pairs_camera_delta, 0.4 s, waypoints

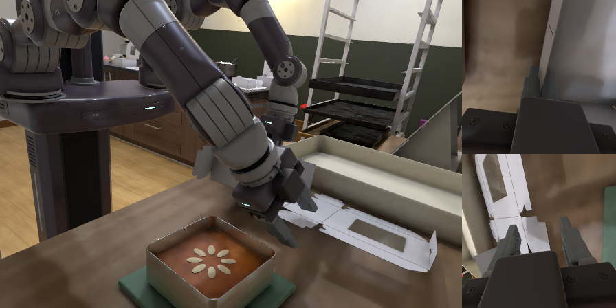R 102 105 483, 52 68 51, -55 73 -41, 56. L 83 37 719, -21 97 15, -54 1 -84, 5. Base. Camera 312, 9 -94 -33

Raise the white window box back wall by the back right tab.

R: position x=+11 y=-11 z=+12 rotation rx=-2.8 ry=-3.3 rz=-2.5 grip=-32 | L: position x=+0 y=+0 z=+0 rotation rx=-0.4 ry=-0.1 rz=+0.1 grip=-5 | base forward=+0 left=+0 turn_left=+0.0
